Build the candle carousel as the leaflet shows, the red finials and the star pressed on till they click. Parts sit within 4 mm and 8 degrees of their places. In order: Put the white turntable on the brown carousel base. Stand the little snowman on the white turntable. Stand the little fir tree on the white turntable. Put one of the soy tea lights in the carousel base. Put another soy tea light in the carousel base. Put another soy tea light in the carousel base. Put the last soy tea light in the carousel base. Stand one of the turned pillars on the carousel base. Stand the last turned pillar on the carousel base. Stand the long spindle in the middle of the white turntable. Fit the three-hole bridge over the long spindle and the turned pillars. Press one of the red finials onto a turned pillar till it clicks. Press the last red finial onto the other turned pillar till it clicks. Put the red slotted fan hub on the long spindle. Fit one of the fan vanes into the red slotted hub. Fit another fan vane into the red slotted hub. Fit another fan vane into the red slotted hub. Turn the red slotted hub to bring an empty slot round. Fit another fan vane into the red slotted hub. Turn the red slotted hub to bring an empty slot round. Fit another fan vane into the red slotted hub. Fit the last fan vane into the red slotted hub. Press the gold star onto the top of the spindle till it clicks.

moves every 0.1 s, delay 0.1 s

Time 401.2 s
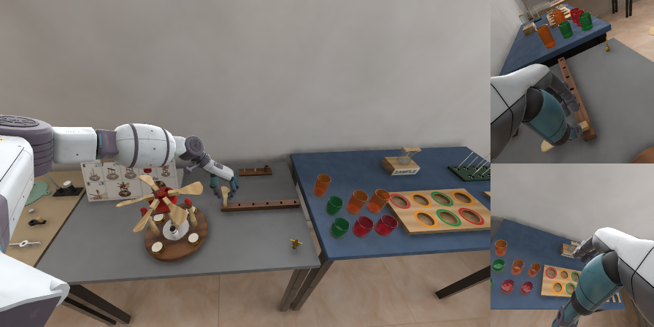C543 R636556325500600500531500595119t521486652i530630654m506630655e653495187 L475671392503598481400502493023t521464653i533421654m509420655e376564338 E518542

hold
hold
L500505500
L499511499
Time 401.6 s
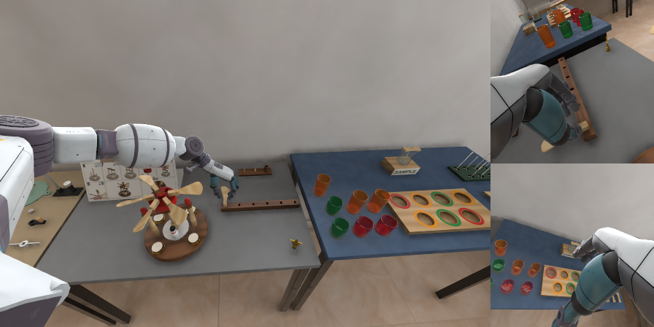C543 R636556325500600500531500595119t521486652i530630654m506630655e652495187 L475671392503598482400502493023t521464653i533421654m509420655e375564338 E518542

L500519499499500499500
L500522500
L500520500
L500514501
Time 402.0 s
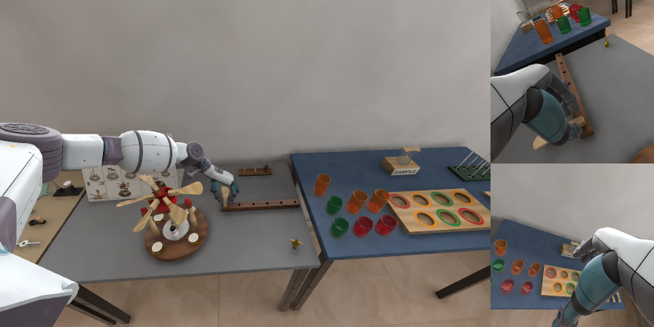C543 R636556325500600500531500595119t521486652i530630654m506630655e653495188 L475678392504598481400503493023t521464653i533421654m509420655e377569339 E518542

L500507500
hold
hold
Lt500498500i500501500m500502500
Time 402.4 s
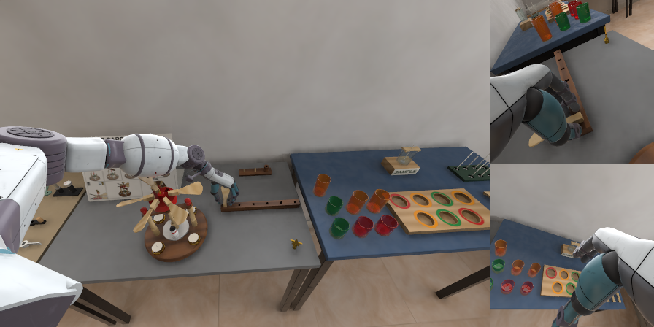C543 R636556325500600500531500595119t521486652i530630654m506630655e652495188 L475682392504598481400503493023t521464653i533421654m509420655e378571339 E518542

Lt500494500i500504500m500505500
hold
Lt500495500i500505500m500506500
L501498500t500501500i500505500m500505500
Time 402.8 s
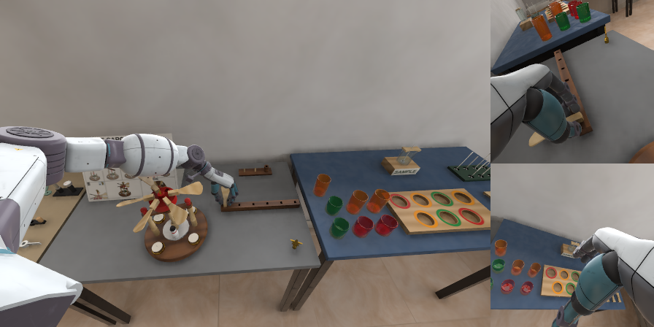C543 R636556325500600500531500595119t521486652i530630654m506630655e653495187 L475682392504598481400502493015t521460654i533424654m509425655e378571339 E518542

L501492500i500505500m500504500e500492501
L501485500t501492498i500502499m500503498
L500481500t502480494i499505497m499506496
L500484498t503473491i498508496m499509495
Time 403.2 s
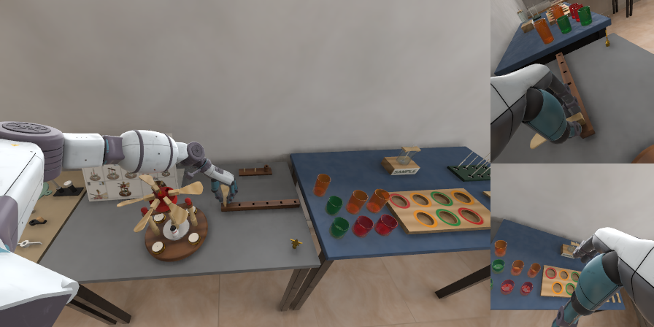C543 R636556326500600500531500595119t521486652i530630654m506630655e652495188 L475678393504598481400503493011t521459653i534428654m509429654e378568339 E518542

L500489500t502476492i498510497
L500495501t502478492i498511496
hold
hold
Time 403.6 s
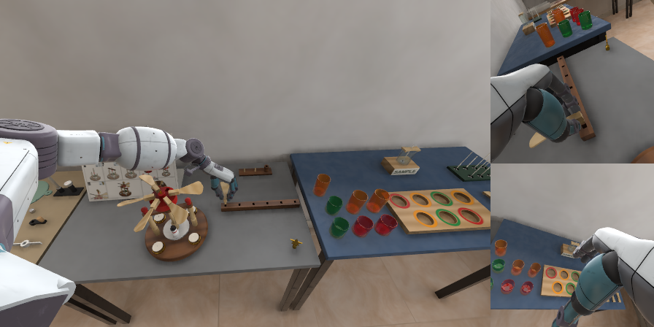C543 R636556326500600500531500595119t521486652i530630654m506630655e653495188 L475674393504598481400503493008t521456653i533427654m509428654e376566339 E518542

L499493499500501500500
L497484498
L492470497501502500500e487483495
L489460495e483477492
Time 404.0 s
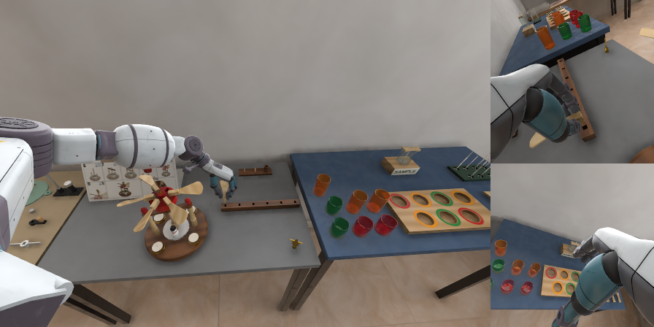C543 R636556326500600500531500595119t521486652i530630654m506630655e652495188 L475671392504598481400503494008t521456653i533428654m509428654e375565338 E518542

L487454494500503500500t502477492m499511495e480477488
L486451494500503500500t503474490i498513495m499512494e480478486
L485451493500503500500t503471488i498514494m498514493e481480486
L485450493500504500500t503469487i498515494m498515493e482481485
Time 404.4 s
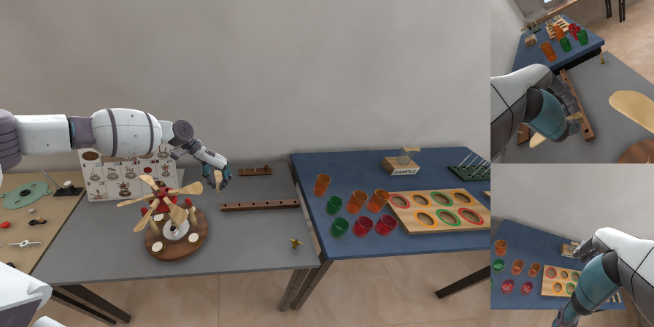C543 R636556326500600500531500595119t521486652i530630654m506630655e653495188 L469650389503598483400503498008t521456653i533428654m509428654e367555333 E518542

L484451492500504500500e483482485
L483452491500504501500
L478455489499505501500
L473458488500506500500
